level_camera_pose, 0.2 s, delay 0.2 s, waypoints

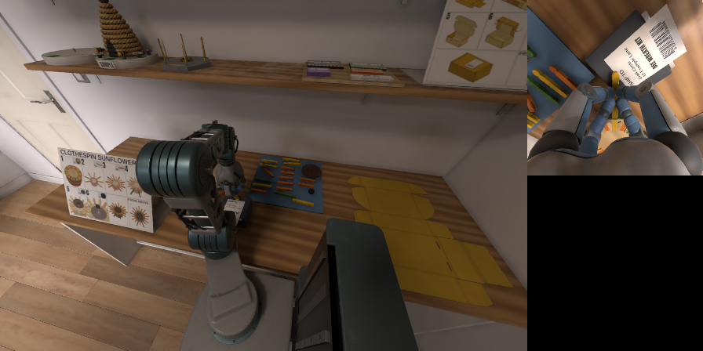R -131 566 495, 0 100 0, -99 0 11, 8, tips 0 -13 158, 15 0 157, 0 14 158, -13 0 158. Base. Head -78 44. Camera 675, 0 69 72, 100 0 0
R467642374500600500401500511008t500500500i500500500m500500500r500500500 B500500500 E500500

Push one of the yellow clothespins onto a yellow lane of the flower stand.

R465641377501600500401501511000t500506497i491500496m500490495r510500495
